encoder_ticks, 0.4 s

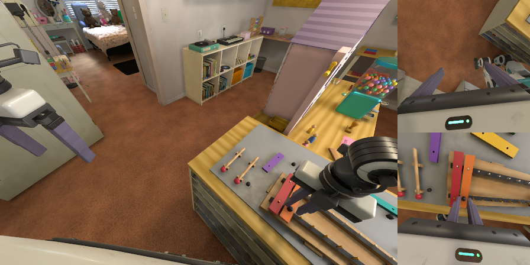R joints 108 69 -120 138 -95 77 107, 301 -263 91, 0 0 -100, -63 -78 0, 21. L joints 128 88 -100 128 109 -111 43, 293 372 259, 0 0 -100, 0 -100 0, 128. Torso joints 365. Base. Head 8 47. Camera 149 11 534, 68 9 -73, 13 -99 0
3279,2836,686,3622,964,2924,3265,21,3505,3047,905,3503,3287,791,2542,128,365,0,0,2048,2135,2578

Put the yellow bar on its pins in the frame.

3319,2846,726,3627,1030,2969,3253,21,3505,3047,905,3503,3287,791,2542,128,365,0,0,2048,2135,2578
